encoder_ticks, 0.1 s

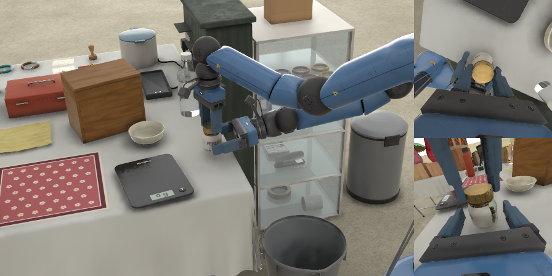R joints -31 33 44 109 -15 68, 687 218 49, 69 71 -14, 72 -70 0, 86. L joints 0 48 60 0 -109 -117, 689 219 102, 0 -1 -100, 90 -44 0, 46. Torso joints 569. Camera -120 1439 899, 49 -72 -50, -84 -53 -5
1692,2425,2545,3286,1876,2826,86,2052,2599,2733,2051,812,721,46,569

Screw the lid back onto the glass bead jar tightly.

1702,2337,2695,3057,1877,3062,86,2064,2595,2743,2052,806,715,33,569
